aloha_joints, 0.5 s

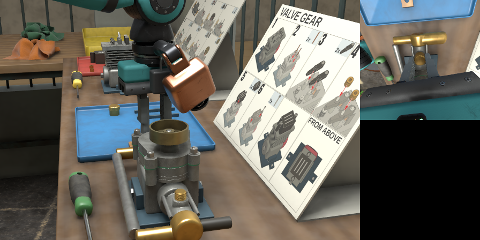R joints -16 -13 118 0 75 96, 498 125 85, 0 0 -100, 98 18 0, 24. Camera 395 -604 373, 19 92 -35, 98 -20 0
[-0.279, -0.224, 2.060, -0.002, 1.304, 1.672, 0.22]

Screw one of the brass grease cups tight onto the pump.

[-0.279, -0.224, 2.060, -0.002, 1.305, 1.683, 0.36]
